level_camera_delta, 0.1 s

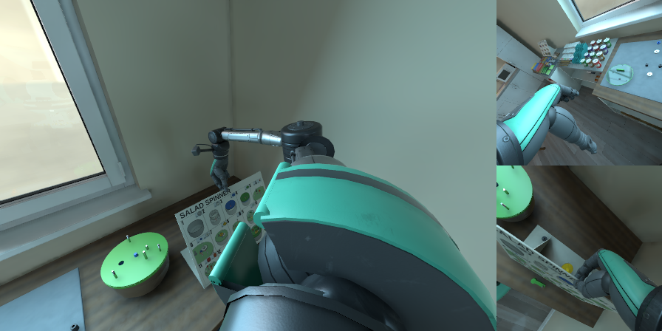R -90 435 596, 42 80 -43, -56 60 57, 0, tips 13 42 123, 17 54 125, 5 54 124, -10 40 58, -21 40 53. L -512 277 -353, 0 100 0, 99 0 16, 96, tips 15 12 123, 21 -106 124, 4 -106 125, -13 -107 122, -28 -104 102. Base. Head -69 28. Camera 709, 0 48 88, 100 -1 0

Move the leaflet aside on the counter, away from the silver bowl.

R499484499500500500500t506531483i502484492m500485491r500501498l500500499 L500500500 B500500500 E501500
